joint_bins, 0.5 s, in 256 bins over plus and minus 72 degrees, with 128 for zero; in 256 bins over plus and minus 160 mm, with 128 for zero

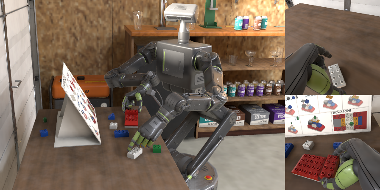R joints 62 13 -85 120 6 -105 146, 447 62 780, 47 54 -69, 75 -66 0, 39, tips 16 11 125, 15 85 125, 6 45 63, -10 43 56, -22 42 51. L joints 63 43 -39 53 69 -57 25, 688 383 792, 17 -48 -86, -94 -33 0, 61, tips 15 5 124, 15 -98 125, 6 -44 74, -10 -40 66, -22 -39 60. Torso joints 243. Base. Camera 1483 1305 1382, -63 -71 -31, -75 66 2

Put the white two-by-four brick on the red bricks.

127 126 127 124 126 131 128 61 128 128 128 128 128 128 128 128 128 128 128 128 128 128 128 123 126 129 125 128 133 125 116 128 121 128 128 136 128 128 128 128 128 128 128 128 128 128 128 128 128 128
